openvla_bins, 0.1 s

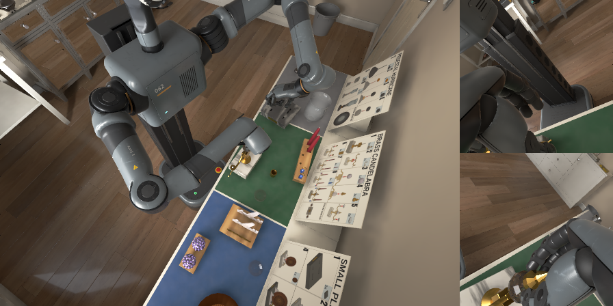R 75 -42 919, -2 46 89, 5 -89 46, 22, tips 16 25 124, 25 63 125, 6 63 125, -13 40 67. L 208 -210 920, 0 44 90, 96 25 -12, 45, tips 17 -16 124, 26 -77 125, 6 -78 125, -13 -40 67. Base. Camera 996, 0 -45 -89

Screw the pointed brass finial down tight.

128 128 128 128 144 159 13 128 130 127 128 127 127 128 127 127 128 128 127 128 128 128 128 128 128 122 128 128 128 128 128 128 128 128 128 128 128 128 128 128 128
